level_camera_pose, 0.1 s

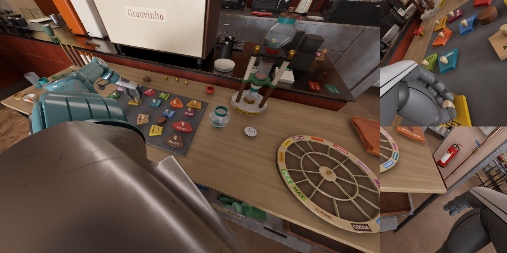R 490 320 -274, 0 100 0, 95 0 31, 96, tips 15 -12 123, 21 106 124, 4 106 125. L -324 488 596, 1 100 0, -97 0 -24, 7, tips 15 -36 124, 24 -59 125, 6 -58 125. Base. Head 52 52. Camera 522, 0 78 62, 100 0 0
R623580182500600500595500531096t500500500i500500500m500500500 L419622399501600500403500476007t500500500i500500500m500500500 B500500500 E500500

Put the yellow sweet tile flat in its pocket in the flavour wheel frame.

L419622399501600500403501476000t501494498i499503499m500503499
